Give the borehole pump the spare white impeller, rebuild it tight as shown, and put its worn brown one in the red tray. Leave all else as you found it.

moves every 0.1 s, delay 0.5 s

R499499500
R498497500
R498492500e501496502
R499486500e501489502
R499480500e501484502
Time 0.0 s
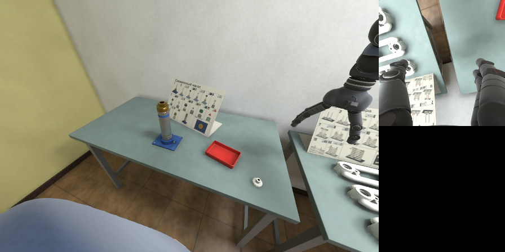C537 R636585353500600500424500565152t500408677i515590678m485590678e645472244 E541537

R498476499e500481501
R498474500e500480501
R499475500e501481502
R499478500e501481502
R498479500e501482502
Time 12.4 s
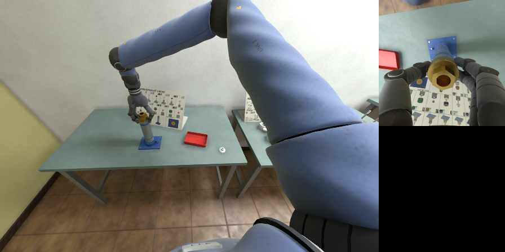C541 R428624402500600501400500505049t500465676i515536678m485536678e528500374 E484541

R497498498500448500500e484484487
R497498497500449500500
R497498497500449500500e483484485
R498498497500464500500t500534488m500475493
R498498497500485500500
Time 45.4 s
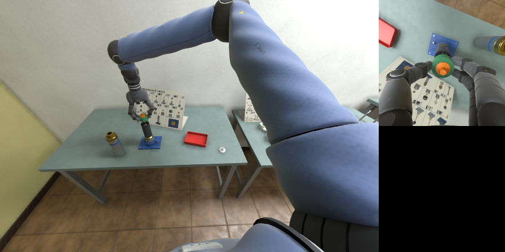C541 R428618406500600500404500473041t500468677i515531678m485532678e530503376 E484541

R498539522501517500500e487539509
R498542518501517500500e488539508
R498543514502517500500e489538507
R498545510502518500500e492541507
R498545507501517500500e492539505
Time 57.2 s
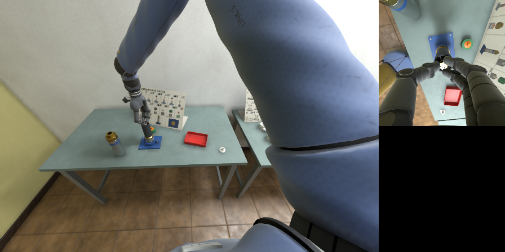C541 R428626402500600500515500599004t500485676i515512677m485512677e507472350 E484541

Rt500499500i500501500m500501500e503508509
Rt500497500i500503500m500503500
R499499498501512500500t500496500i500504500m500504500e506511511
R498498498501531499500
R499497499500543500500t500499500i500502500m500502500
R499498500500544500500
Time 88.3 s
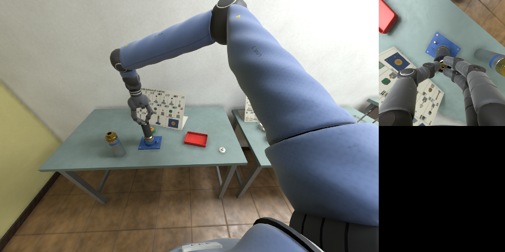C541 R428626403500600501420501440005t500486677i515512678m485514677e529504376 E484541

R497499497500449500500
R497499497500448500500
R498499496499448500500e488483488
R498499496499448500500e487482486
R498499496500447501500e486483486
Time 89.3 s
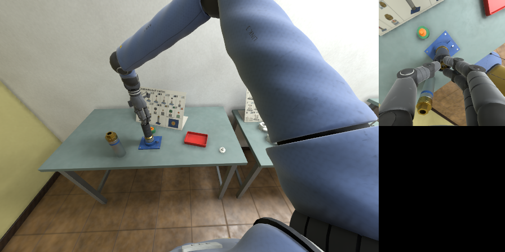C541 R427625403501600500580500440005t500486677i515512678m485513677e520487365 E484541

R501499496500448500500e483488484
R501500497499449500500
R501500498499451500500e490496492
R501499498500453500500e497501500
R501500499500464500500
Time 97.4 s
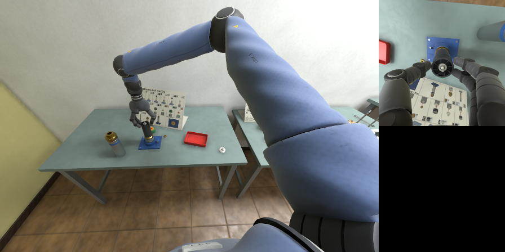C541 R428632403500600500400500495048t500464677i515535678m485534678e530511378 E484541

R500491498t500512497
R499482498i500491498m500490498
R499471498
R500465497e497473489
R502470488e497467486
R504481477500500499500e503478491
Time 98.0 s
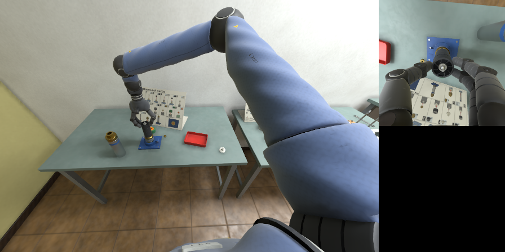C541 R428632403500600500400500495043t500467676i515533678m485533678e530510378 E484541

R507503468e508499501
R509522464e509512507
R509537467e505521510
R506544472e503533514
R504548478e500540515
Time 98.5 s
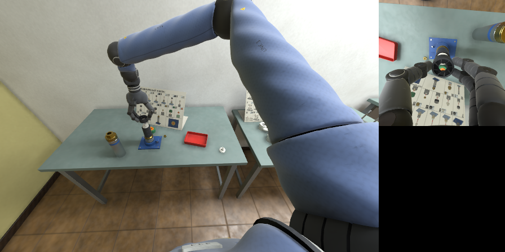C541 R429618401500600501400500495043t500467676i515533678m485533678e531499374 E484541

R503550484e497538513
R502551488e495536511
R501551491e493536509
R501551494e493536508
R501548496e494535507
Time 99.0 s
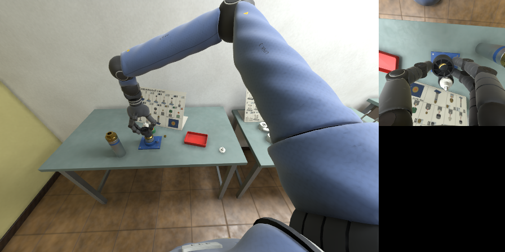C541 R433631384500600501400500495043t500467676i515533678m485533678e534505377 E484541

R500537498e496527505
R500525499e497520503
R499511499e499512502
Re501504501
hold
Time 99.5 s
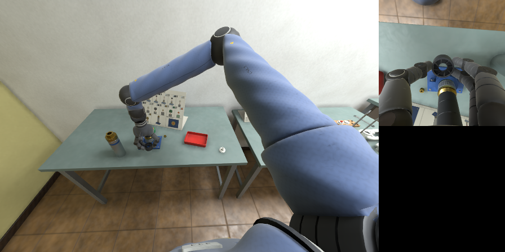C541 R434660378501600500400501495043t500467676i515533678m485533678e531524383 E484541

hold
R500500499t500509498i500494499m500493499
R500500499500499500500t500503500i500498500m500497500
Rt500499500i500501500m500501500
R500498499t500498500i500502500m500502500
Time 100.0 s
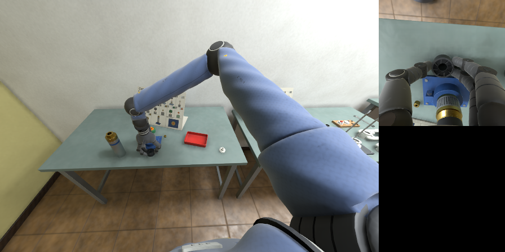C541 R434672378500600500400500495043t500467676i515532678m485533678e529533384 E484541

R500486498t500497500i500503500m500503500
R499470499t500496500i500504500m500504500
R499456501i500503500e505472495
R498450504m500502500e506469494
R497449508t500499500e505470493
R496451512t500499500i500501500e504473493
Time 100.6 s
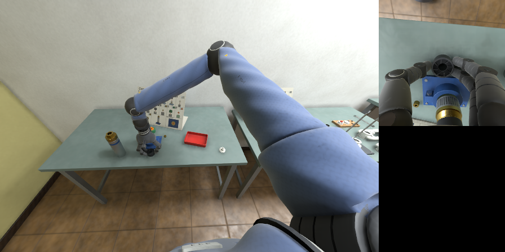C541 R434672378500600500400500494047t500465677i515534678m485534678e530532384 E484541

R495452516e502474492
R495454519e500475492
R494455522e498478492
R493457525500501499500e495480492
R492464527e491485492
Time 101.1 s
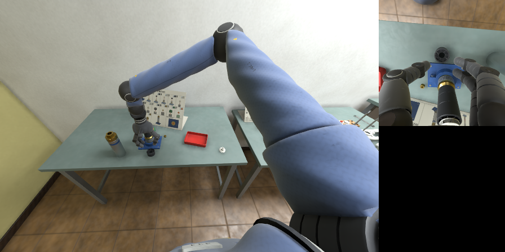C541 R434650380499600501400499494054t500461677i515537678m485538678e533518381 E484541

R492472528e489490494
R494491521e490500498
R496505515e492507502
R498509506e495509503
R499504500e498506502
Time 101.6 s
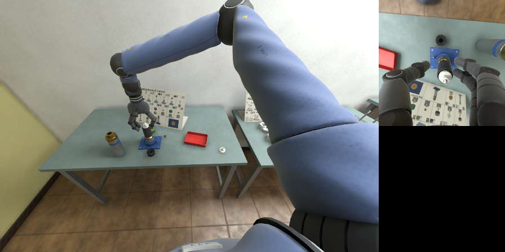C541 R431626392500600500400500495055t500461677i515538678m485538678e534504377 E484541

Re499503501
hold
R499499499
hold
hold
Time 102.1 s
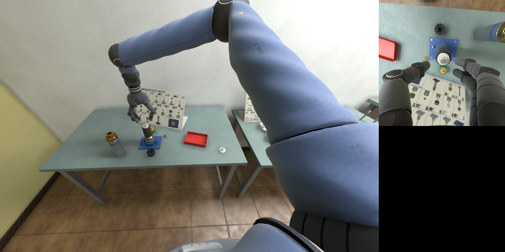C541 R429621403500600500400500495055t500461677i515538678m485538678e530503375 E484541

hold
R499504498t500504500i500496500m500495500
R499508498t500505500i500495500
R499511499t500505500m500495500
R500510499t500505500i500495500m500495500
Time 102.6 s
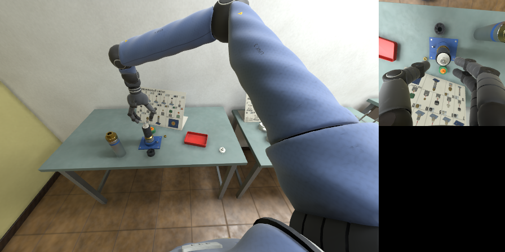C541 R429622403500600500400500495055t500461677i515538678m485538678e530503376 E484541

R500508498t500505500i500495500m500495500
R500506499t500505500i500495500m500495500
R499506499t500505500i500495500m500495500
R499506499t500505500i500495500m500495500
Rt500505500i500495500m500495500
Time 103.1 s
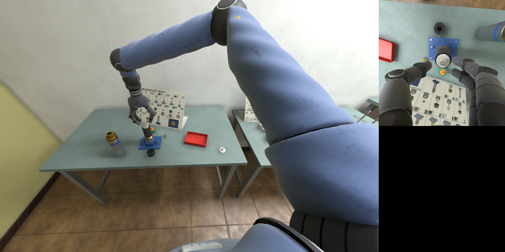C541 R429626403500600500400500495045t500466677i515534678m485533678e530505376 E484541

R500500498t500505500i500495500m500495500
R500499498t500505500i500495500m500495500
Rt500505500i500495500m500495500
Rt500505500i500495500m500495500
Rt500505500i500495500m500495500
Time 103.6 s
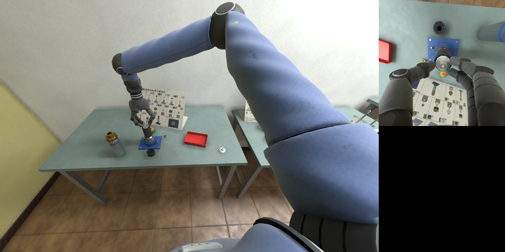C541 R429630403500600500400500495030t500473677i515526678m485525678e529508377 E484541

Rt500505500i500495500m500495500
Rt500505500i500495500m500495500
Rt500505500i500495500m500494500
Rt500501500i500495500m500494500
Rt500499500i500499500m500493499
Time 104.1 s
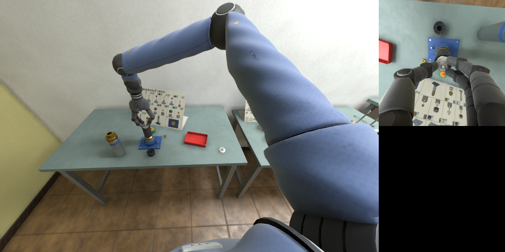C541 R429630403500600500400500495013t500482677i515518678m485517678e530508378 E484541

Rt500503499i500499500m500497499
Rt500507498i500498499m500496498
Rt500510496i500495498m500495497
Rt500507497i500496498
hold
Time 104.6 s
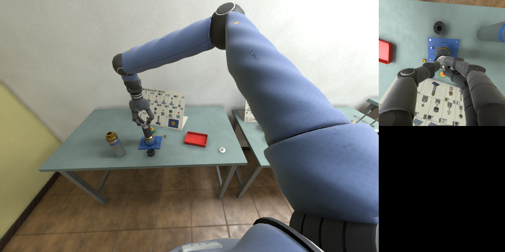C541 R429630403500600500400500495005t500485677i515513678m485513679e530508377 E484541

hold
R499490499m500494498
R499480499e501490496
R499470498e502484494
R501466498e503483493
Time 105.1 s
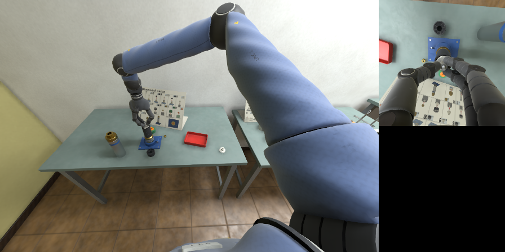C541 R429630403500600500400500495003t500487677i515512678m485513679e530508377 E484541

R508475499e509488496
R518491500e517496501
R528511501499501500500e525505506
R535527501e530516510
R535537500500500500500e530523512
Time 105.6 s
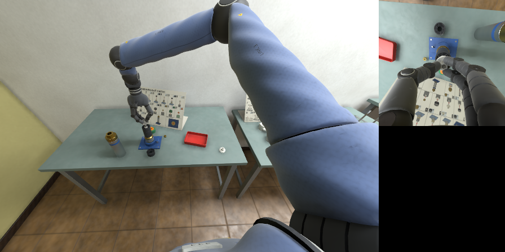C541 R429621402500600500400500495003t500487676i515512678m485513679e531504376 E484541

R533540500e526524511
R529542499e522525510
R526543500e519528510
R523546500e515530510
R519548500e511531509
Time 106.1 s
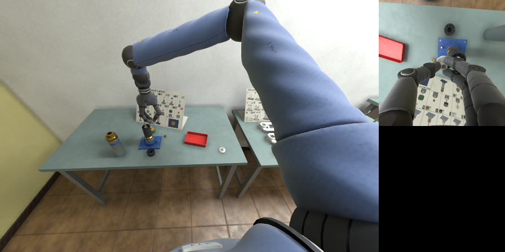C541 R442625403500600500400500496003t500487676i515512678m485513679e542502377 E484541

R515550499t500506498e505532508
R509546499t500507497i500495498m500493497e501530507
R504536499t500508497i500494498m500492497
R500524499
R499511498
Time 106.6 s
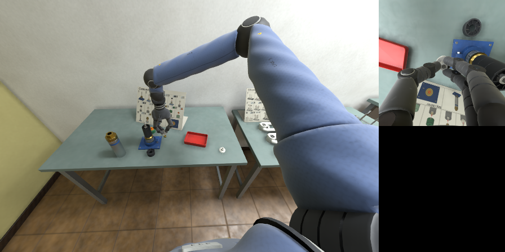C541 R457650404500600500400500495003t500487676i515512678m485513679e554516382 E484541

R500502499t500505498i500496499m500495498
R500500499t500506498m500494498
Rm500495498
Rt500497499i500503500m500503500
hold
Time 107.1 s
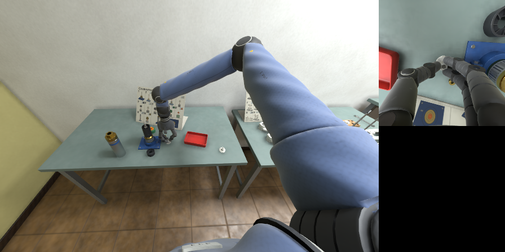C541 R461670404500600500400500496002t500487676i515512678m485512678e554529385 E484541

Rt500497499
Rt500497499i500503499m500503499
Rt500495500
Rt500494501i500503500
Ri500505501m500503499
hold
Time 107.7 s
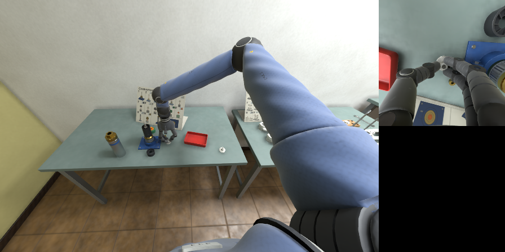C541 R461671404500600500400500496006t500485676i515514678m485514678e554530386 E484541

hold
Ri500499501m500506502
Ri500497501m500506502
Rm500506501
Ri500497500m500505501
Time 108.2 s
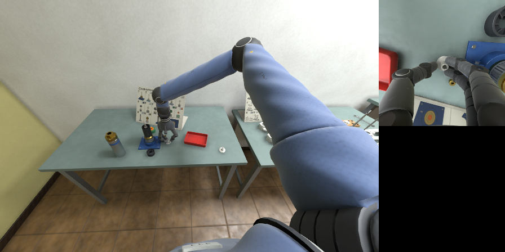C541 R461671404500600500400500496016t500478676i515517677m485517677e554530386 E484541

Ri500498499m500505500
R500497499t500496500i500509499m500501500
R500487499t500487500i500520499m500508500
R499475499t500482500i500524500m500513500
R497460499i500516500e502476495
